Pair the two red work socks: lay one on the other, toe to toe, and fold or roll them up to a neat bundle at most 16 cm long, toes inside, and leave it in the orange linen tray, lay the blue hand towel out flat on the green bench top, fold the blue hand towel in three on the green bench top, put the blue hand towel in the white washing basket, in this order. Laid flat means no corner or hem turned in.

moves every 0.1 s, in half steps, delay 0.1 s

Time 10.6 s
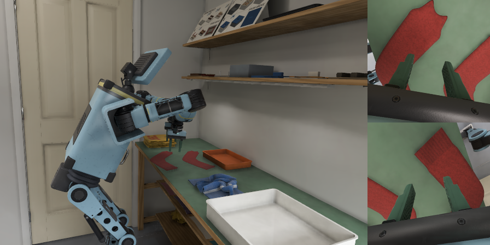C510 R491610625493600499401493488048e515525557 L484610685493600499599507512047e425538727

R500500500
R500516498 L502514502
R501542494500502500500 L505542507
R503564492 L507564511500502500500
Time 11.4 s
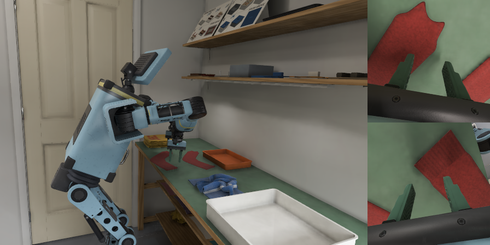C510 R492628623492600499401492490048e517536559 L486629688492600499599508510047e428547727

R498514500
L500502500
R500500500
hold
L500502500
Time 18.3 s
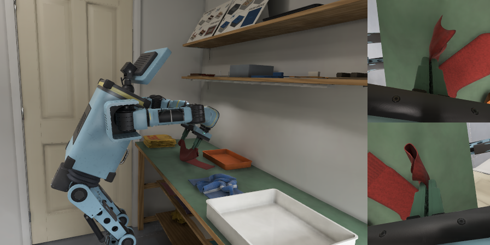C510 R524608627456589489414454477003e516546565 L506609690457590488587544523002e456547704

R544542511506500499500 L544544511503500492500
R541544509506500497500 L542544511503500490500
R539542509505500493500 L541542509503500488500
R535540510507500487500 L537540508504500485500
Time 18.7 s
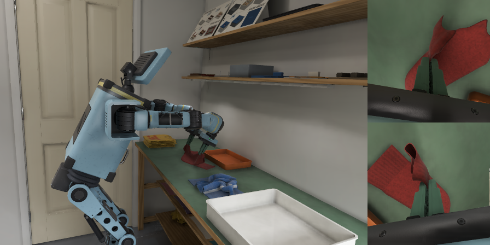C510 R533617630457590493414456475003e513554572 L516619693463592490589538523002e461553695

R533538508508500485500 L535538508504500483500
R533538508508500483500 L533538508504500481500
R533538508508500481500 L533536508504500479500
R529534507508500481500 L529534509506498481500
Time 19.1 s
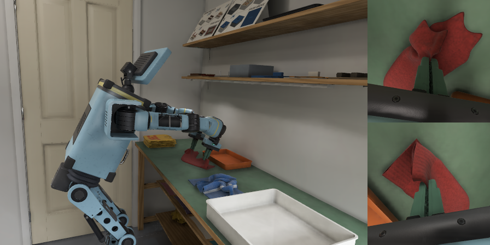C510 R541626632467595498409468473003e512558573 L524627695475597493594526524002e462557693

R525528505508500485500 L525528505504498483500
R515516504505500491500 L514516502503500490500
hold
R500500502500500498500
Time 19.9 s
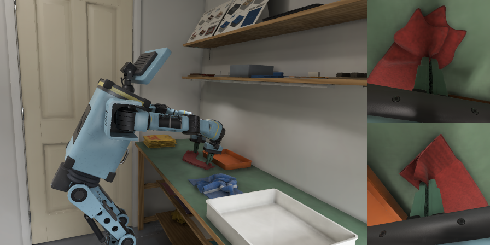C510 R545631633476597502407478472003e513558572 L528632696485599496596516525002e462559694

R508486503 L506488501500500500540
R506484503 L506484501500500500540
R508468501502500498500 L504468502500500496531
R511450495505500495500 L504452502501498494500
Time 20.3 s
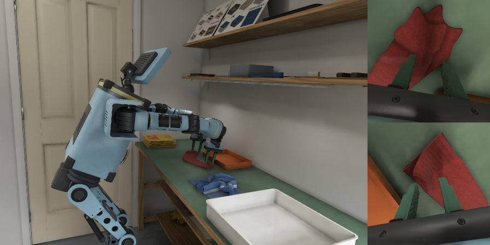C510 R546627633477597503407478472035e513556572 L529629696486599496596515525057e462556694

R523440471505498491500 L505450505503484494500
R537440443503496490500e528446432 L505458507503470496500
R551444419499496490500e523448427 L505470509502458498500e493476511
R557450406497494492500e516458430 L506482513500450498500
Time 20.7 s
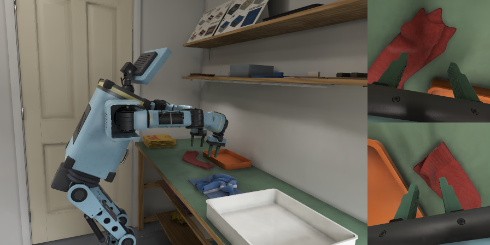C510 R553614625484599505406486470035e518545558 L530619697491599496591510540066e459550698

R560452400497494490500 L506486515500446500500
R560454400497494490500 L504488514500444500500
R560452400497494490500 L505486511502444500500
R558452400497494490500 L506486513502446500500
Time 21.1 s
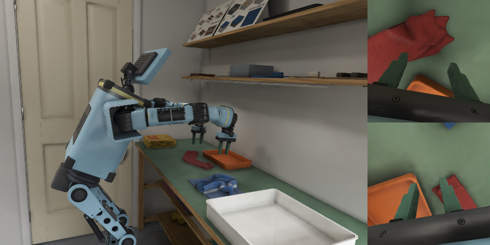C510 R567604603491600502406492466035e520538543 L531616701494600493567509574066e459548700

R559454402497494490500 L506488513502446500500
R555458407497496492500 L506488513500450500500
R545464426497496492500 L505490511500460500500
R532476448499496494500 L503494508500470500500
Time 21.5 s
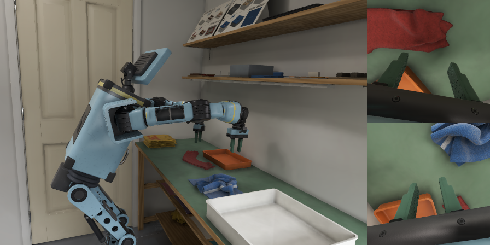C510 R579594582498600500407498462035e520535533 L532613703497600493534508594066e458547700

R517488474 L500498504500484500500
R505496493
hold
hold
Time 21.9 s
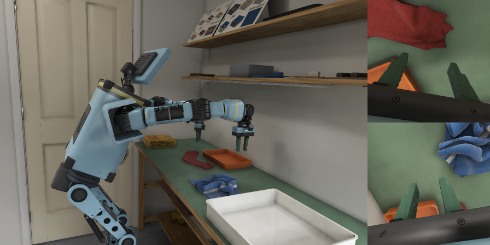C510 R583591577500600500408500461035e520534532 L533613704498600493524507597066e458547701

R500500500 L489520507
L476544515
L468562520500498500500
L466564522
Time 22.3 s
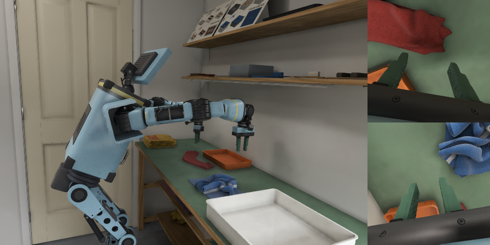C510 R583591577500600500408500461035e520534532 L529619706498600493524507597066e454550705

L474560515500498500500
L487550508
L494542503
L498534502
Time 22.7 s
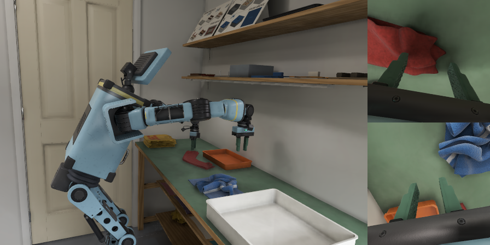C510 R583591577500600500408500461035e520534532 L524631709498600493523507597066e452555708

L500522500
hold
hold
hold
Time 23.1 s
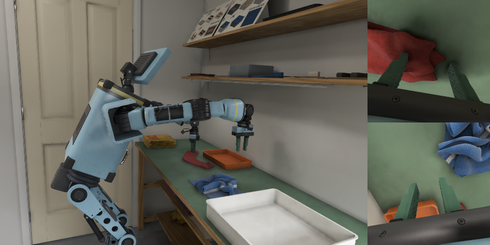C510 R582591577500600500408500461035e520534532 L524634709498600494523506597066e452556707

L496508484498500500460
L492508469498500500460e495490507
L489508461496502500460
L491506463496502500460
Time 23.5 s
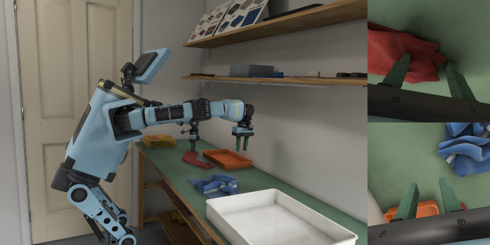C510 R583591578500600500408500461035e520534532 L524634706499600495523505597044e451554709

L493506477496500500490
L497506488498500500490
L499506494498500502490
L500506496500500502490
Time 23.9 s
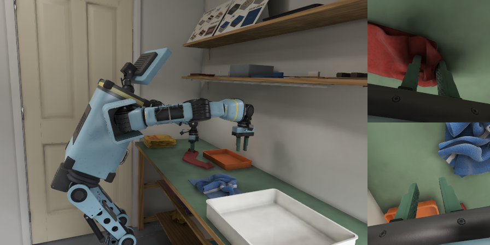C510 R582591577500600500408500461035e520534532 L523634702499600493523507597014e451554709

L500508500500500500493
L500508502500500500493
hold
hold
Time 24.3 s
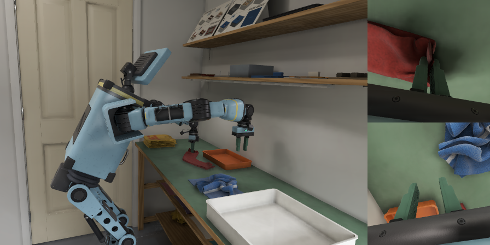C510 R582591577500600500408500461035e520534532 L523634701498600492523508597006e451554709

hold
L498508504
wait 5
L499482492506500499500
L500456480508500499500
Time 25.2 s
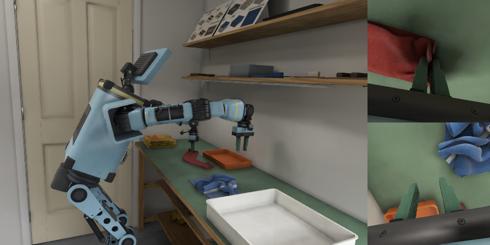C510 R583591577500600500408500461035e520534532 L523633701498600494523506597006e451553709

L500434466508496497490
L496424454508492499500
L489424443506484501500
L486434435502476502500
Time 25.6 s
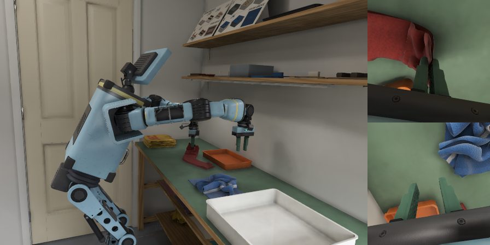C510 R583591577500600500408500461035e520534532 L522617691500600500516500599005e450542710

L485444429502470502500
L487454425502466504500e515458474
L495472424504464503500
L502488429507462505500
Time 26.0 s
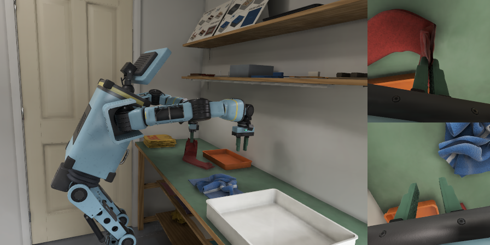C510 R583591577500600500408500461035e520534532 L520607675499600502492498600005e453533705

L506502431509462507500
L510506434509464507500
L514516436511464507500
L521526439513466507500
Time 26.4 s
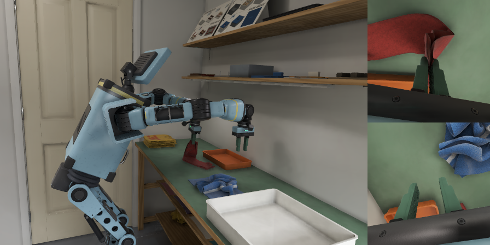C510 R583591577500600500408500461035e520534532 L523609660492599508465489593005e462533691

L527538442513466507500
L530546448515466506500
L528548452515470504500
L525550457512476503500
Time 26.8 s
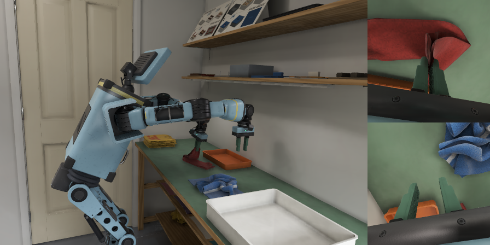C510 R583591577500600500408500461035e520534532 L529618648485598516444478580005e471542672

L518550468510482499500
L515548474508486497500
L514544480506488497500
L512540482504490498500
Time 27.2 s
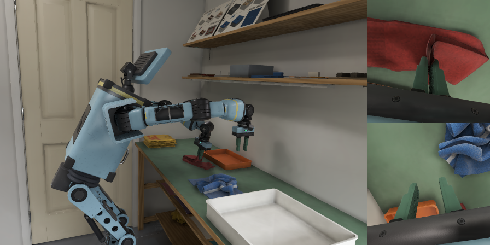C510 R583591577500600500408500461035e520534532 L533628642483597520435474571005e473553658

L509524489
L504508498502498500500
L500502500
hold
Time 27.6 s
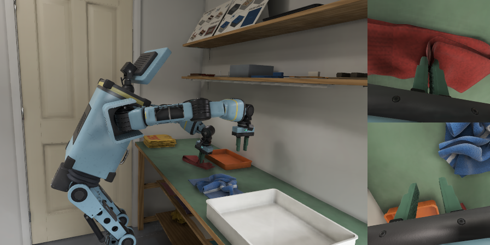C510 R583591577500600500408500461035e520534532 L534631641483596521433473569005e473556653

hold
L500500500
hold
R500500500500500500524 L502498500500500498540
L504494498497500492540
L505488495497498490540
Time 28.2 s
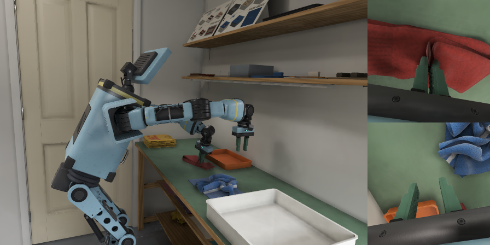C510 R583591577500600500408500461048e520534532 L534631641485597521433474570015e473555656

L505484493497498494535
L505476493498500496500
R500500500500502500500 L505462495497502494500
R495504511500508500500 L502450514497512492500
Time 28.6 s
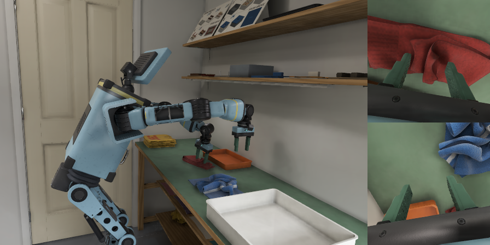C510 R583591577500600500408500461059e520534532 L535626639490598519432479570058e473549659

R484512532500520500500 L490452552496532497500
R474518550498530502500 L482460587494548501500
R471520558498534502500 L478466603494556503500
R471522558500536502500 L477468608494560503500
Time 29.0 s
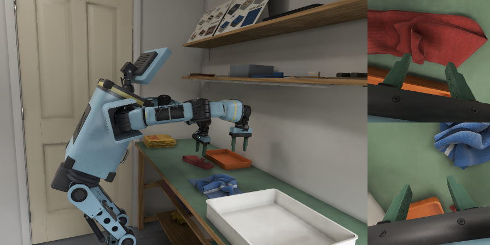C510 R578594585499600500403499477059e520535536 L532617653496598517453483586058e468539680

R470522556500538502500e497498527 L477468608494560503500
R470522556500538502500 L479468607494560503500
R469520560500538500500 L476470606495560505500
R469520560502538500500 L477468608495560505500
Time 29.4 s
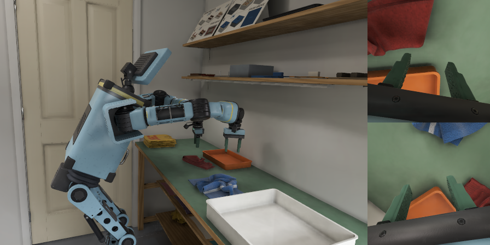C510 R572599598497600501400497506059e520535543 L527610676501599513497487599058e457534700

R471522558502538502500 L477470608494560503500
R471522558500536504500 L479470607494562503500e448494557
R471520558500536502500 L477470608497562504500e451492546
R471520558500538500500 L477470608497560504500
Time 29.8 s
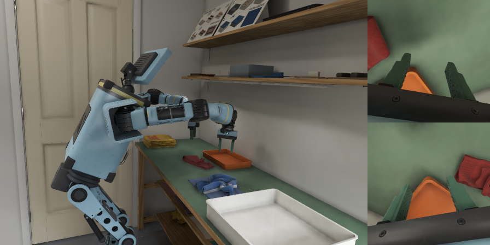C510 R565603611496600502406495534059e519537551 L521603700502600508542492590058e445533713

R469522558500538502500 L476470606494560503500
R471522558500538502500 L476470606494562503500
R473522558500536502500 L476472606497560504500
R474518551502532502500 L479474593496554502500
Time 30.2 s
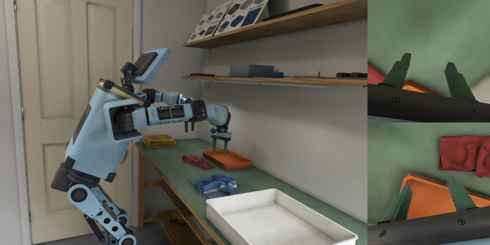C510 R558608624495600503420494560059e517540560 L515596724501600502578497563058e437535720

R480514539502526500500 L484480570498542502500
R487510524500518500500 L490486548500528502500
R495504511 L496494521500514500500
hold
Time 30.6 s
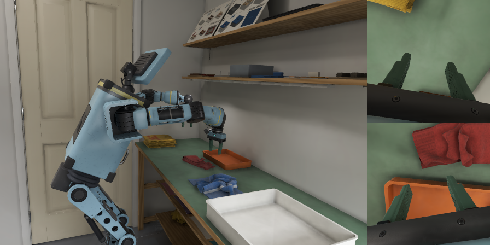C510 R554611631495600505431493572059e516541565 L512592737500600500592500539058e436535720

L500500500
hold
R496508497
R486526488
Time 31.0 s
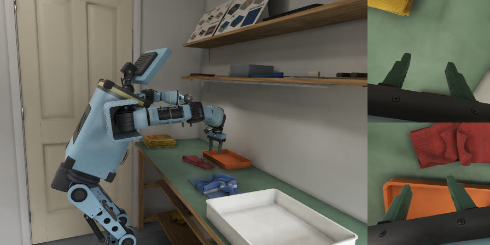C510 R554612631495600505431493572059e516541564 L512592737500600500592500539058e436535720

R477546479
R470562471
R470566471e511514471
R479558480e504512483
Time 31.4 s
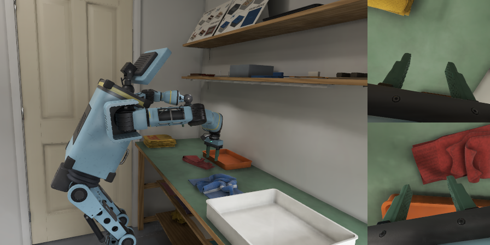C510 R548624625495600505431493572059e518544557 L512592737500600500592500539058e436535720

R491548491
R498540498
R500532498
R500514500
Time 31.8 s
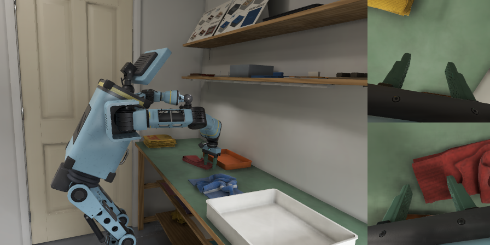C510 R547633624495600505431493572059e519548558 L512592737500600500592500539058e436535720

R500504500
hold
hold
R489504511500500500460
R479504523500500500460
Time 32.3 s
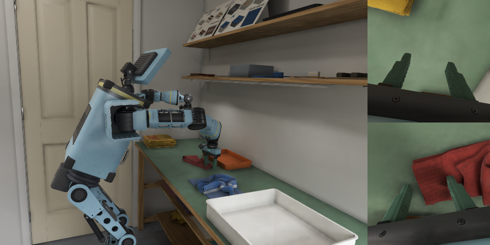C510 R547633624495600505431493572059e518548558 L512592737500600500592500539058e436535720

R475504527500500502460
R480504521500500500460
R489504511500500500490
R498506502500500500493
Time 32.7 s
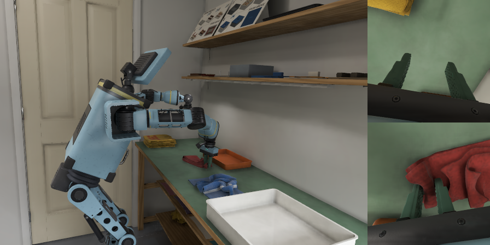C510 R542633629495600505431493572008e518548561 L511592737500600500592500539058e436535720

R500506498500500500494
R500506498498498500494
hold
R500506498
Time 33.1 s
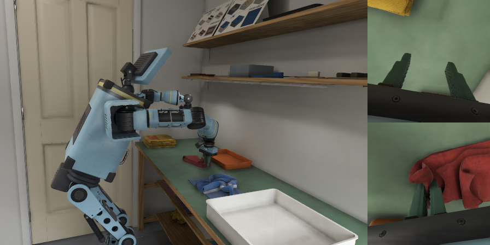C510 R542633629495600505431493572007e518548561 L511592737500600500592500539058e436535720

hold
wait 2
Re501514492
Re504534485
Re502536484
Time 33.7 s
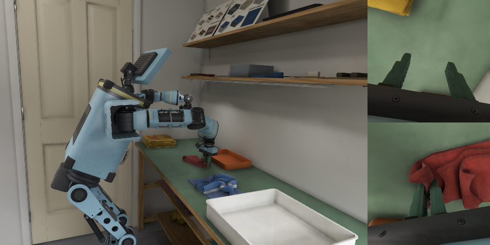C510 R542633629495600505431493572007e518551559 L512592737500600500592500539058e436535720

Re500538486
Re501540488
Re499540488
Re497540490
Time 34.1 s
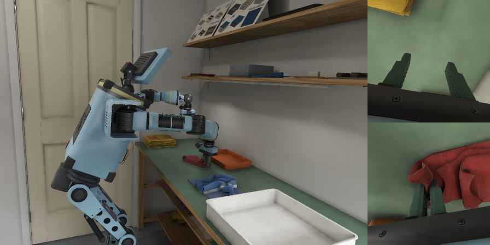C510 R542633629495600505431493572007e518559556 L512593737500600500592500539058e436535720

R500506498e495538493
R494490503498502498500e498518498
R489466509494502497500
R482446520493500495500
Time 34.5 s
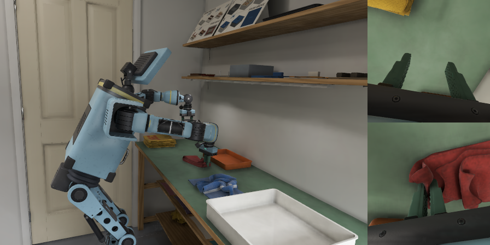C510 R541631629496600504431494573007e518562556 L512592737500600500592500539058e436535720

R477436527493500493500
R468440534
R463446543496500497500
R456464550491500493500
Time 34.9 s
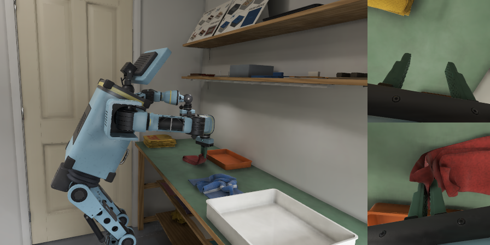C510 R535618636500600500431500573007e517555562 L512592737500600500592500539058e436535720

R450482554487500490500
R452500554486500486500
R456512550486500482500
R461522541488500483500
